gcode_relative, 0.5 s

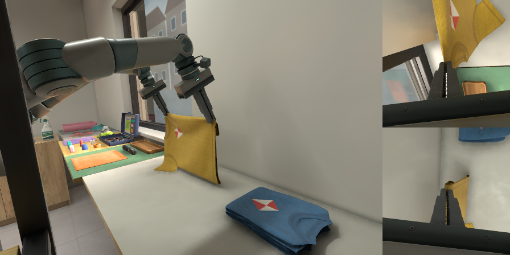R 815 -405 261, 43 8 -90, -89 -12 -44, 3. L 761 -22 263, 44 8 -89, -89 -12 -45, 4. Base. Camera 478 -1025 353, 38 91 -17, 92 -39 -6

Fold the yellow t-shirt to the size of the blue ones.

T1 G91 G1 X18.4 Y3.3 Z51.6 A0.8 B-5.6 C-0.4 S2.9
T2 G91 G1 X19.3 Y3.1 Z52.2 A1.0 B-5.3 C-0.1 S1.7
